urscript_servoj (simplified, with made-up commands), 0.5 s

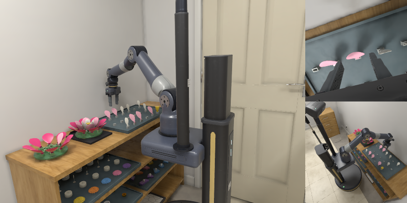R joints 19 56 50 1 70 -17, 642 -191 114, 6 0 -100, -3 -100 0, 55. Torso joints 478. Base. Camera -411 939 468, 52 -82 -22, -85 -53 -4
servoj([0.3246, 0.9767, 0.8801, 0.0222, 1.2274, -0.3026])
rq_move(128)
set_torso([0.478])
set_base([0.000, 0.000, 0.0000])

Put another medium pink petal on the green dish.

servoj([0.3185, 1.0062, 0.8926, 0.0162, 1.1930, -0.3125])
